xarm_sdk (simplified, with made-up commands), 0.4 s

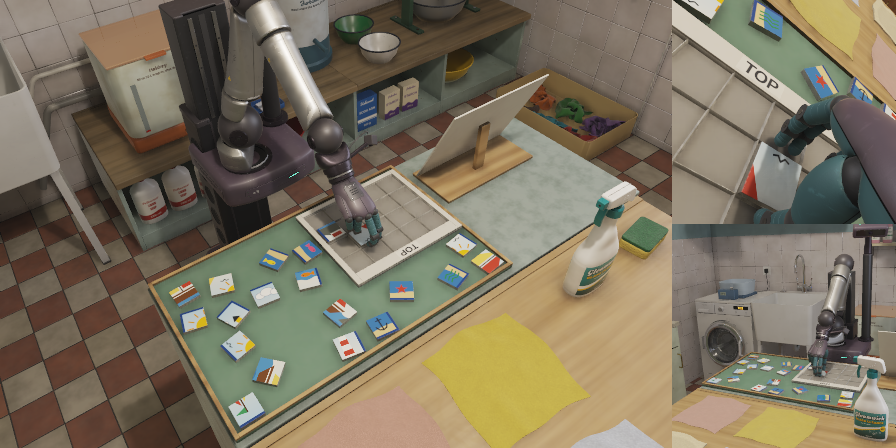R 492 77 37, 2 0 -100, 100 -3 2, 57, tips 14 11 124, 24 82 126, 6 83 125, -10 42 57, -22 41 52. Base. Camera 1216 -446 950, -60 37 -70, 57 82 -5
arm.set_servo_cartesian([492.4, 76.6, 37.3, 179.1, 0.0, 88.4])
arm.set_gripper_position(502)
arm.move_thumb(14.2, 10.8, 124.5)
arm.move_index(23.7, 82.4, 125.5)
arm.move_middle(6.4, 82.6, 125.4)
arm.move_ring(-9.7, 41.7, 57.4)
arm.move_little(-22.2, 40.7, 52.4)
base.move(0.0, 0.0, 0.0)

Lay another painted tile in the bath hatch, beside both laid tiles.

arm.set_servo_cartesian([492.2, 77.4, 44.7, 179.1, 0.0, 88.4])
arm.set_gripper_position(509)
arm.move_thumb(15.4, 10.6, 124.4)
arm.move_index(23.7, 83.3, 125.5)
arm.move_middle(6.4, 83.6, 125.4)
arm.move_ring(-9.7, 41.4, 64.2)
arm.move_little(-21.2, 39.7, 57.4)
base.move(-0.1, -0.1, 0.0)
